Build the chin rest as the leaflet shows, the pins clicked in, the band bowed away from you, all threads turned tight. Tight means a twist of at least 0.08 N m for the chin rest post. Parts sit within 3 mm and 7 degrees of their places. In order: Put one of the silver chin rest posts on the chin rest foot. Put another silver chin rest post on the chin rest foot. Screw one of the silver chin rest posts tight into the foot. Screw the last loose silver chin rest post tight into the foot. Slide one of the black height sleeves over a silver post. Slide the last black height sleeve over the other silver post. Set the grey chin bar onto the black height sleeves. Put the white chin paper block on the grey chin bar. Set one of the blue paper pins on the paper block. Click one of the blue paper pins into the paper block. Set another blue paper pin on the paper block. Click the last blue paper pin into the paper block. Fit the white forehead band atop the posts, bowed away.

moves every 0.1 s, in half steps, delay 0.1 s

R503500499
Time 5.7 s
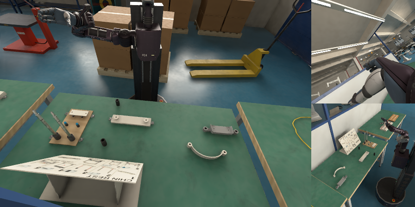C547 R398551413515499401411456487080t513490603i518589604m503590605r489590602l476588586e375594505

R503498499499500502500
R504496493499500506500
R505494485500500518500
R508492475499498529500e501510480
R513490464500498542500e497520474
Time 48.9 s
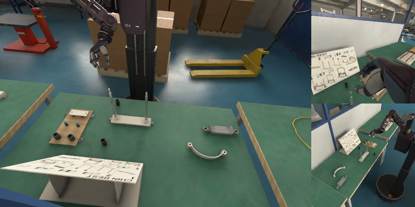C547 R441590395530580448414499449026t512520605i520559605m505559606r492534555l482533550e396520448

R504460502e498462499
R502458501e498458499
R502454501e500454500
R502454501e500454500
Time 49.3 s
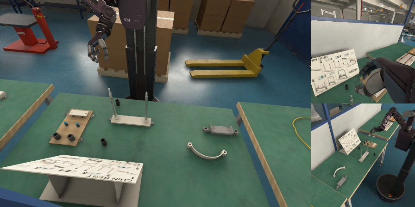C547 R441582395530580448414499449026t512520605i520559605m505559606r492534555l482533550e396512448

R504454502e500456500
R504454502e500456500
R504454502e500456500
R504454502e500456500
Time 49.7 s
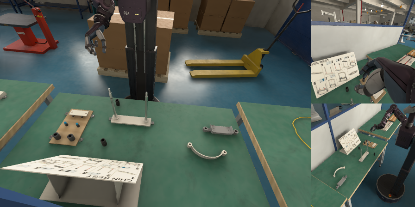C547 R441573395530580448414499449026t512520605i520559605m505559606r492534555l482533550e396503448

R504460502e501458498
R504466502e502462496
R504474502e503470495
R502484501e499482497
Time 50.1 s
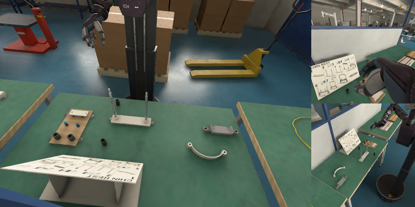C547 R441565395530580448414499449026t512520605i520559605m505559606r492534555l482533550e396495447

hold
hold
hold
hold
B500501500
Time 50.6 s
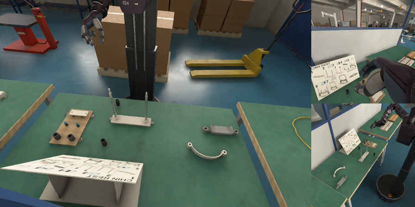C547 R441564395530580448414499449026t512520605i520559605m505559606r492534555l482533550e396493447

B504507500
B511519501
B519531501
B525541502
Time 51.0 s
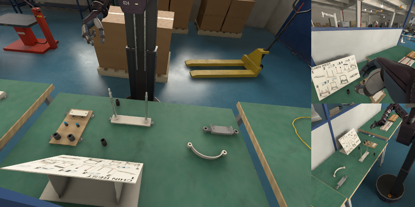C547 R443563393530579447414499449026t512520605i520559605m505559606r492534555l482533550e399493444

B529549502
B531553502
B532554502
B530552502
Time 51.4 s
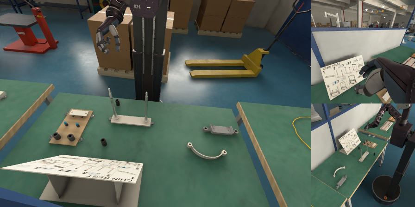C547 R463564377530580448415499448026t512520605i520559605m505559606r492534555l482533550e417493429

B526545502
B522536502
B516525501
B508514501
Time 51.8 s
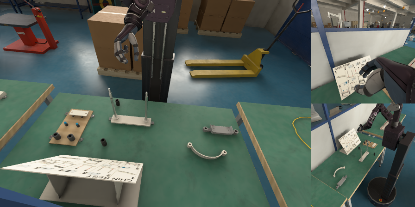C547 R481564362530580448415498448026t512520605i520559605m505559606r492534555l482533550e434493415

hold
hold
hold
hold
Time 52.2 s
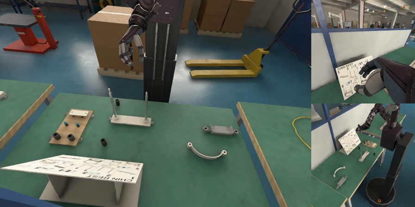C547 R484563360531580448415499448026t512520605i520559605m505559606r492534555l482533550e438493412

hold
hold
hold
hold
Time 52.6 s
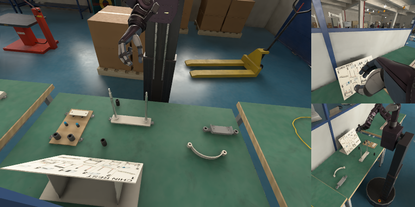C547 R484563360531580448415499447026t512520605i520559605m505559606r492534555l482533550e438493412

hold
hold
R498504504502496501500
R473526514507472504500
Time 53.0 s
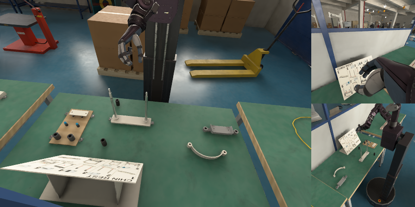C547 R483563360531580448415499448026t512520605i520559605m505559606r492534555l482533550e437493412

R443554526513446506500e395536551
R426572537518434509500e367566571
R423578543519434511500e370580584
R430578544517436515500e394578584
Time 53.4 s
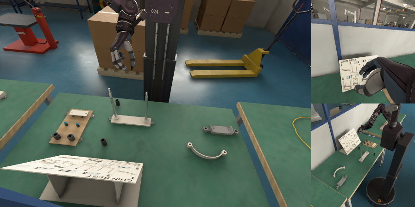C547 R475572364540585465433501426026t512520605i520559605m505558606r492534555l482533550e421499420

R435580542516436517500e423566576
R442582541516438521500e450548556
R445582540517438524500e466534541
R447582541517434528500e483520521
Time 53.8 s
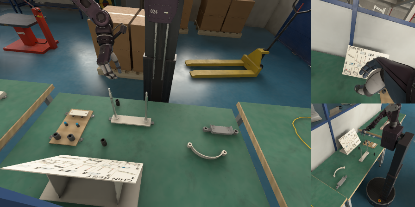C547 R461588373540591492469506405026t512520605i520559605m505558606r492534555l482533550e405512434

R453578537516432532500e497510501
R463568531514432536500e512500479
R473556524511432537500e519500469
R480544517509432536500e524498465
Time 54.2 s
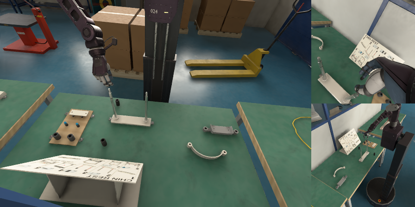C547 R451604381518597516511514402026t512520605i520559605m505558606r492534555l482533550e404516435

R487536514507434535500e522504468
R494520508504456524500e514504480
R500506504e506500492
R503500504501496503500e500498500
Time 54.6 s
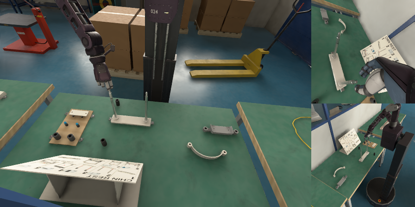C547 R446611384489597523545525414026t512520605i520559605m505558606r492534555l482533550e408516429

hold
hold
R502498501
hold
R502508501
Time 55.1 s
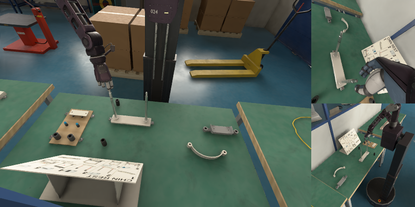C547 R446611384488597523546526415026t512520605i520559605m505558606r492534555l482533550e408516429

R501526503e494532504
R501542503
R501548503
R502550501
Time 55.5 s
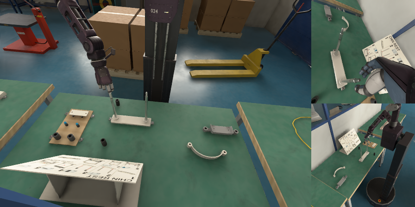C547 R446617385488597523546526415026t512520605i520559605m505559606r492534555l482533550e408521429

R504550502e494566513
R504540502e492558516
Re494536513
hold
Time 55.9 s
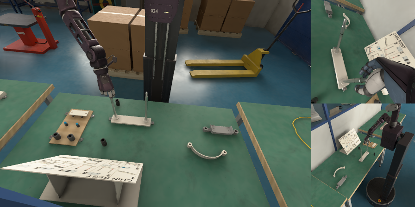C547 R446626385488596523546526415026t512520605i520559605m505559606r492534555l482533550e408531430

hold
R502498501
Rt500506500i500494500m500494500
Rt500511500i500490500
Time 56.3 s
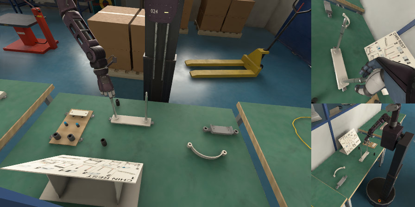C547 R446626385488597523546526415026t512520605i520559605m505558606r492534555l482533550e407532430

Rt500505500i500495500m500494500
Rt500505500i500495500m500494500
Rt501508497i499496498m500495498
Rt503525489i498487495m499488494r500500498l500500498
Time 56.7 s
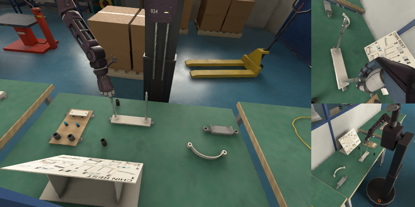C547 R446626385488597523546526415011t513527605i520551606m505551606r492534555l482533550e407532430

Rt505537478i497481491m499483489
Rm499482490r500500497l501500498
R503498499t505536478i498481491m500481489l501500498
Rm500482490r500500498
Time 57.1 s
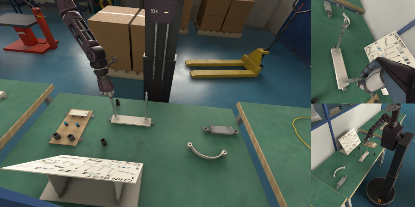C547 R446626385488597523546526415007t513530604i515550605m504549605r492534553l482533548e407532430

Rt504534480i501481492m500484491r500500498l500500498
Rt502531484i499485494m500485492r500500498l500500498
R503498499500504500500t501526487i499487495m500487493r500500498
R503498499500522500500t500524489i500488495m502490494r500500498l500500498
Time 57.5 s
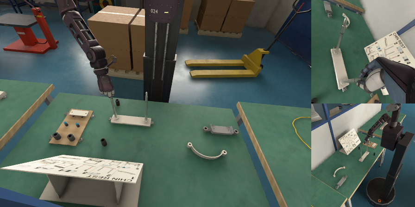C547 R446626385488597523546526415005t514530604i519548605m502548604r492533551l482533546e407532430

R503498499502546501500t499520491i498491496m502495497r500501498e489532523
R503500499502580501500t498517493i499493497m502496498l500501498
R503500499502608501500t498515494m501496498r500501499
R503500499500624500500
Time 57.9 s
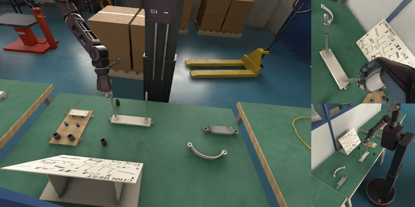C547 R446626385497597526511526404006t513530604i521549605m504548604r492534548l482534544e406537434

R502500501500628500500t500518492i498492497m500494497r499501499l500501499e517532488
R502500501500628500500t503522491i498491497m500492497
R501500503500628500500t505525488i497490496m500489495e530506461
R503502504500630500500t506528486i497489495m500488494r500501499e539482443
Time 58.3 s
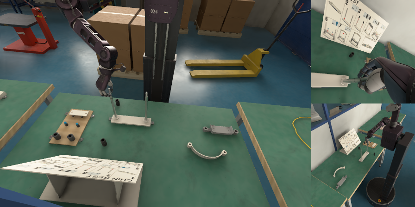C547 R446626385517597519435526428006t509530604i521547604m504550604r491535547l482535543e408544433

R503502504500628500500t506527487m500488495e549456428
R505500504502630501500e550456433
R505500504502630501500t507527487e546466447
R505500504500630500500e535480464
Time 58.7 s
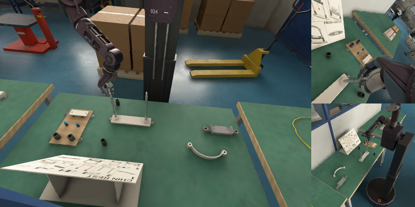C547 R446626385526597499403526502006t509530604i520547604m505550604r491536547l482535542e416538421

R506500505500630500500t507525488m500489495
R506500505500630500500t507524489i497490496m500489496
R507500504501628498500t506523489
R507500504500628500500m500490496
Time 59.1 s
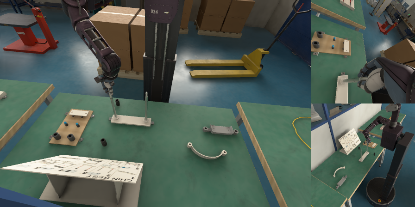C547 R446626385516597480439526575006t511530604i520548605m505550604r491536547l482535542e421537416

R508502502498628499500t505523490
R508502502498630499500t505522490m500491496
R506500501498628499500t505521491m499492497
R507500499500626500500t504521491
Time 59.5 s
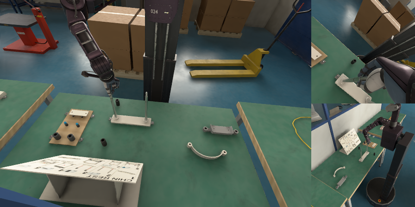C547 R446626385495597475519526595006t512530604i520549605m505549604r491536547l482535542e419542419

R507500499500626500500i498489496
R507500499500628500500m500494498
R508500497500626500500
R506500496499628502500t504520491i498490496e467488535
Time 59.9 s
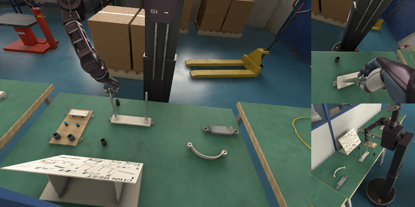C547 R446626385478597488584526548006t512529604i520548605m504548604r491536547l482535542e414543425

R504500497499626502500t504519492i498491496m501496498
R504500497497620501500t503518493i498492497m501497499
R504500497498614499500
R504500500501584498500t503519492
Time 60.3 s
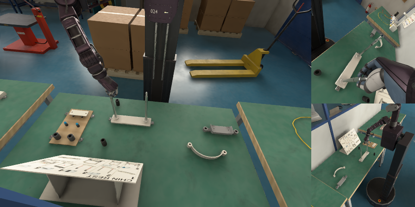C547 R446626384475596508592526471006t512529604i521548605m505548604r491536547l482535542e408541431

R506500501501542498500
hold
hold
Rt504519493m500497499
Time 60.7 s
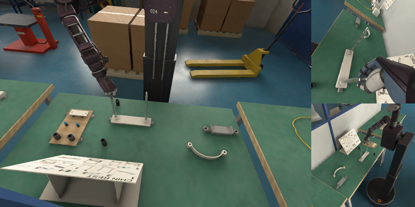C547 R446626384479597514580525446006t512529604i520548605m505548604r491536547l482535542e406539433

Rt502509498i499497499m500499500
R505500503t500499500i500501500m500501500
Rt500498500i500503500m500503500
Rt500496499i500505500m500505500
Rt501496499i500507500m500507500r500500501l500500501
Rt502496500i500506501m500506501r500498505l500498504
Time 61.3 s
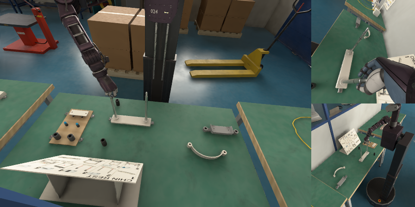C547 R447626384479597514581525447014t511524604i520551605m505551604r491536547l482535542e406539433

Rr500499504l500499503
Rt501499501r500500504l501499505
Rt500501500r500500504
Rt500501500r500499504l501499503
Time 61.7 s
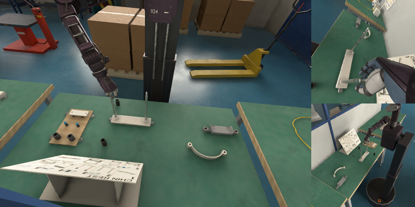C547 R447626384479597514581525447022t512521605i520556606m505556605r492535552l482533547e406539433

R504498502499486502500l500499502
R504498502499464502500l500500501
R503500504500428500500r500500501l500500501
R502500505500398500500
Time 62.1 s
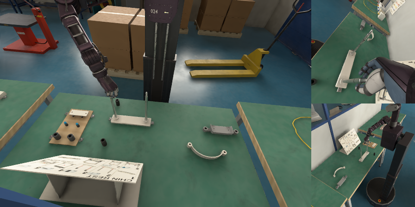C547 R447626385476597511588526460022t512522604i520556606m505556605r492534555l482533550e407539433

R504500506500378500500
R503498504500372500500
R502498505500370500500
R500498504500370500500e535500459
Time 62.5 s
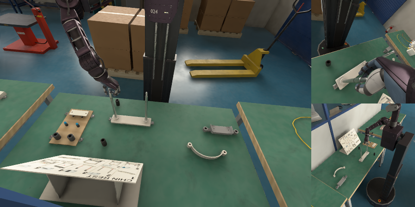C547 R446626385476597491590526535022t512522604i520556606m505556605r492534556l482533550e411543428

R498500504500370500500
R498500504500372500500e535486459
R498500504499372502500e531478464
R497498501499372502500
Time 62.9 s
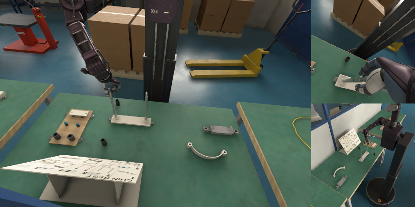C547 R446627385492597476531525592022t512522604i520556606m505556605r492534556l482533550e418542421

R497498501500372500500
R497498501500374500500
R498498499500374500500e508478488
R499498497500372500500
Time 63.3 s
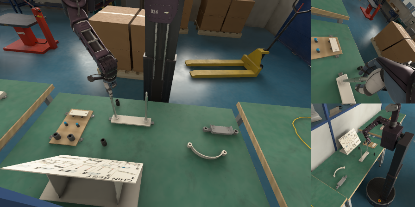C547 R446626385513597478451526583022t512522604i520556606m505556605r492534556l482533550e421538416

R501500498500372500500
R501500498500372500500
R502498496500372500500
R504498497500374500500e470496525
